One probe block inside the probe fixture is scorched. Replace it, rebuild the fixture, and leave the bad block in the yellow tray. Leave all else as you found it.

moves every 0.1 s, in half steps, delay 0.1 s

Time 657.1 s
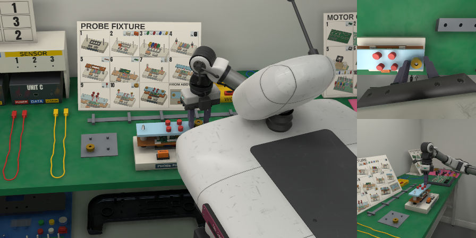C536 R525774615500600501592500538038e600755582

R500500500500444500500
R500500500500444500500
R500500500500444500500
R500500500501444498500
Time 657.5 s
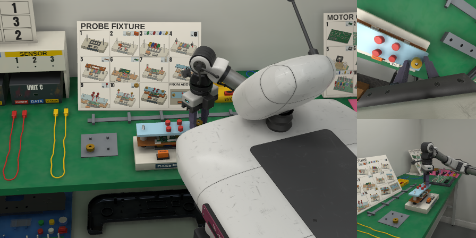C536 R525774615499600501569500573038e600755582

R500500500501444498500
R500500500500444500500
R500500500498444499500
R500500500498444499500
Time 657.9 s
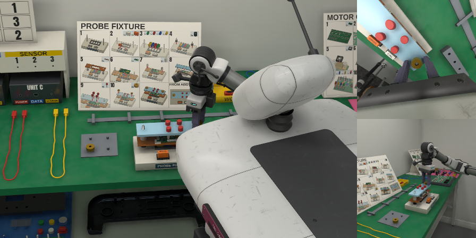C536 R525774615500600501533499594038e600756583

R499500502500442500500
R500500500500444500500
R500500500500444500500
R500500500500444500500
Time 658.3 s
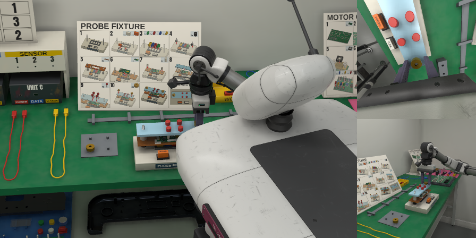C536 R525774616500600500492500600038e599756583

R502500501500444500500
R502500501500444500500
R500500500500444500500
R500500500500444500500
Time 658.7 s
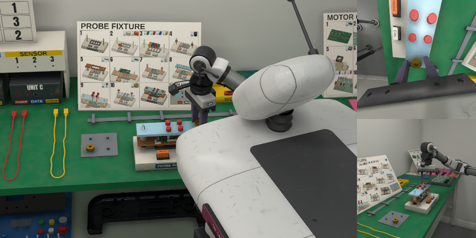C536 R525774616500600500451500587038e599757583

R501500498500444500500
R501500498500444500500
R500500500500444500500
R500500500501444498500
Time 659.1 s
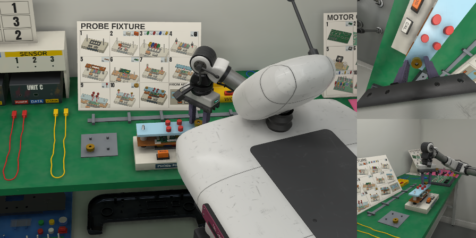C536 R525774615500600500420500560038e599757583

R500500500501444498500
R500500500498448499500
R499500502498468499500
hold
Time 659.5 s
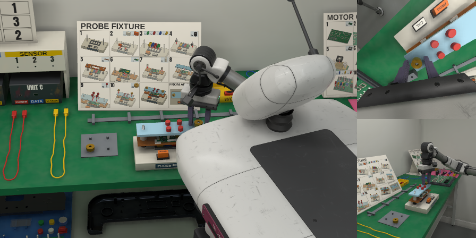C536 R525774615500600500403500523038e599756583

hold
hold
R501500498
hold
hold
